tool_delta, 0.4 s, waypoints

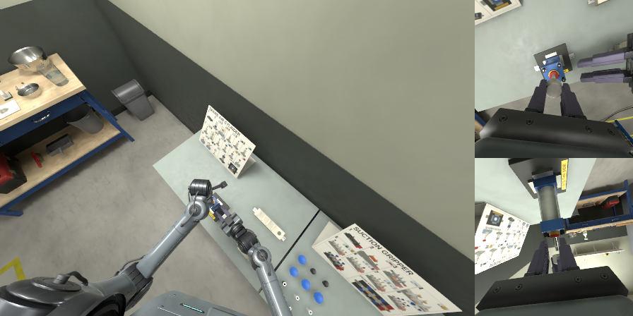R -86 845 108, -62 42 66, -73 0 -69, 24. L -138 799 160, 0 100 0, 26 0 -97, 30. Base. Head 15 64. Camera 1032, 0 90 44, 100 0 0

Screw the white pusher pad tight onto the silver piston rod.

R500500500501501501500 L500500509499500499491 B500499500 E500500
